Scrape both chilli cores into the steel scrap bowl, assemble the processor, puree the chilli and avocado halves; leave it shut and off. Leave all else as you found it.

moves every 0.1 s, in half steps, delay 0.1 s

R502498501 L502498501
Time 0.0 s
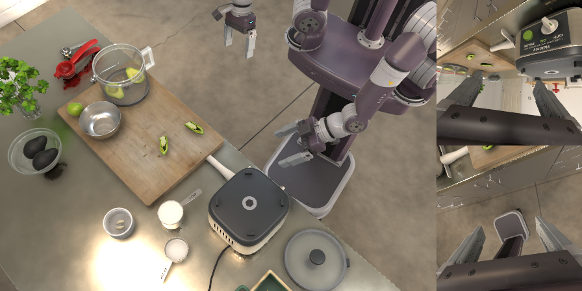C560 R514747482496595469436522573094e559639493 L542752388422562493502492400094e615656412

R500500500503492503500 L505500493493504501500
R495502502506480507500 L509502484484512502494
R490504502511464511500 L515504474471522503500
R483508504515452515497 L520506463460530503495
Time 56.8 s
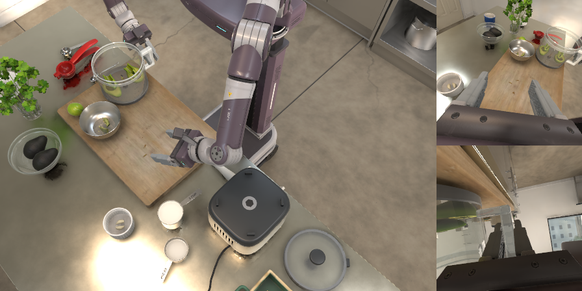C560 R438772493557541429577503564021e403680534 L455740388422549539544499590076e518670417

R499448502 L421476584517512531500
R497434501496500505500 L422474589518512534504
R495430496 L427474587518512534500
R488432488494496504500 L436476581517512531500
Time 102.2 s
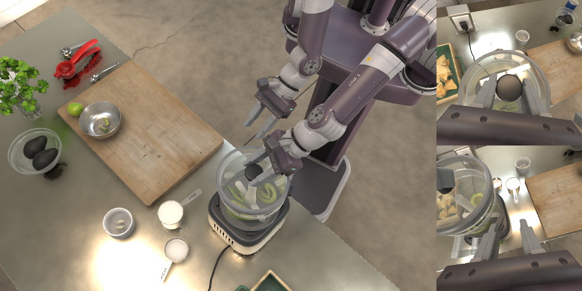C560 R520726389447574458438500578039e557623446 L517717351436575484476500597045e600636396

L501508503
L503508503
L504508502
L504508502
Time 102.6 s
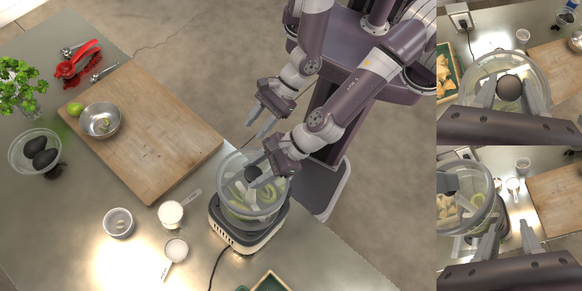C560 R520726389448574458438500578039e557623446 L517719351436575484476501597045e600637396

L504510502
L501508503
L501510503
L501508503499500502500
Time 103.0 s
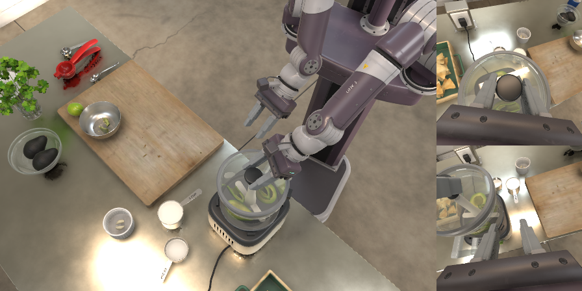C560 R520726389447574458438500578039e557623446 L517722351436575483476501597045e599638395

L502508501
L501508503
L501510503
L499496502
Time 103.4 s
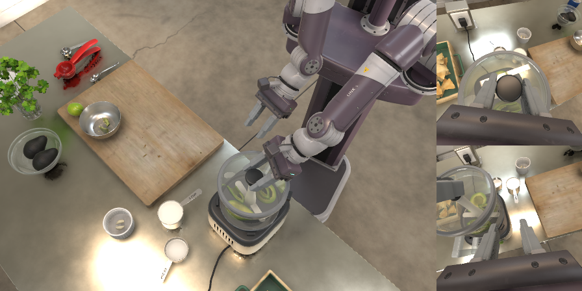C560 R520726389447574458438500578039e557623446 L517723351435574483476501597045e599639395

hold
hold
hold
hold
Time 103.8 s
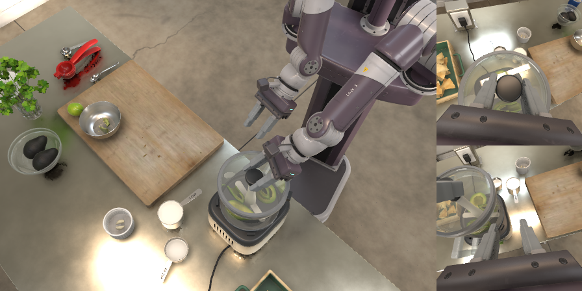C560 R520726388447574458438500578039e557623446 L517723351435574483476501597045e599639395

hold
L498502504
L498514504
L498522504
L498524504
